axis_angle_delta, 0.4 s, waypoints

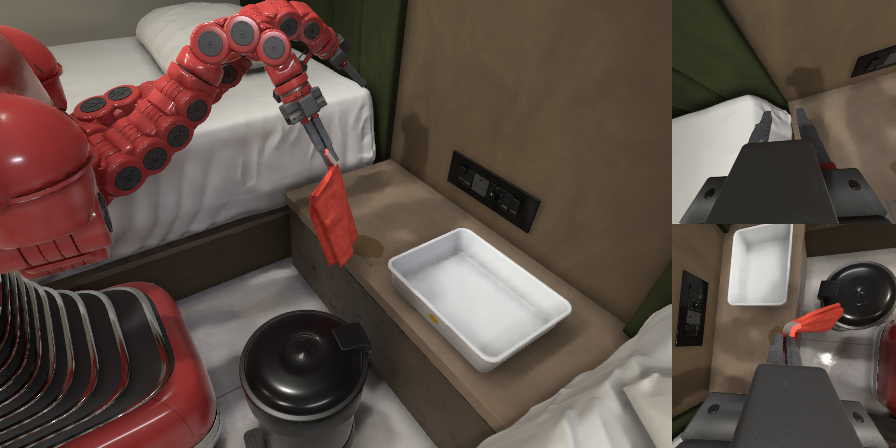R 602 -76 601, 29 -43 -86, -95 -1 -32, 3. L 858 200 637, 73 9 -68, -9 -97 -23, 36. Camera 186 -735 1043, 43 66 -62, 84 -54 2

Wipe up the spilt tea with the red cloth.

right position: 0.0 0.0 0.0; rotation: -0.60 -0.74 0.30 0.1; gripper: 0.0
left position: 0.0 -0.1 0.0; rotation: 0.39 0.91 -0.14 0.3
